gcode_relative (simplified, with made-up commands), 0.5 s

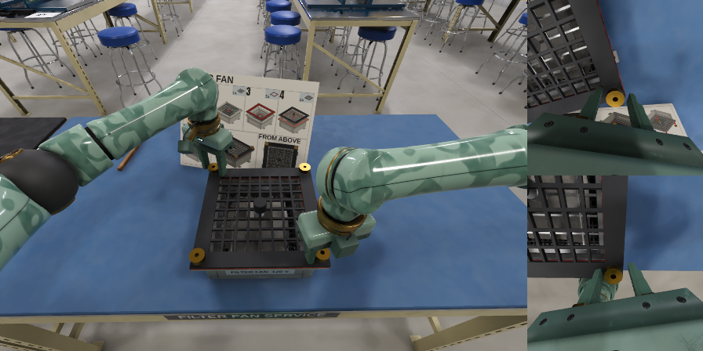R 348 -114 129, 0 0 -100, 25 -97 0, 44. L 583 129 130, 0 0 -100, 49 87 0, 44. Base. Head 0 46. Camera 148 0 551, 69 0 -72, 0 -100 0

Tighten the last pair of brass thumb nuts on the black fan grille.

T1 G91 G1 X-0.5 Y0.2 Z-1.4 A0.2 B0.1 C61.4 S44.3
T2 G91 G1 X-0.9 Y0.0 Z-1.1 A0.1 B-0.1 C64.1 S44.3
